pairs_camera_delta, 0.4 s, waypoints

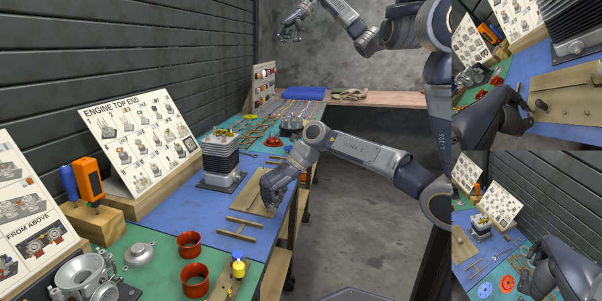R 271 -452 1077, 2 98 20, -100 1 8, 12, tips 17 28 106, 18 66 108, 7 44 74, -10 41 66, -21 39 59. L 138 157 747, 4 93 37, 99 -7 8, 0, tips 15 -36 124, 17 -59 126, 6 -44 67, -10 -40 59, -21 -40 53. Base. Camera 457, -4 -93 -37

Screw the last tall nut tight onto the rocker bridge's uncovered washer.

R: position x=+0 y=+0 z=+0 grip=+1 thumb thumb_x=+1 thumb_y=-1 thumb_z=+0 index index_x=-1 index_y=+1 index_z=+0 middle middle_x=+0 middle_y=+0 middle_z=+0 ring ring_x=+0 ring_y=+0 ring_z=+0 little little_x=+0 little_y=+0 little_z=+0 | L: position x=-14 y=-67 z=-1 rotation rx=+0.7 ry=+11.7 rz=+4.9 grip=+1 thumb thumb_x=+2 thumb_y=-13 thumb_z=-4 index index_x=+2 index_y=+15 index_z=-6 middle middle_x=+1 middle_y=+0 middle_z=-4 ring ring_x=+0 ring_y=-1 ring_z=-2 little little_x=+0 little_y=-1 little_z=-2 | base forward=+0 left=+0 turn_left=+0.0
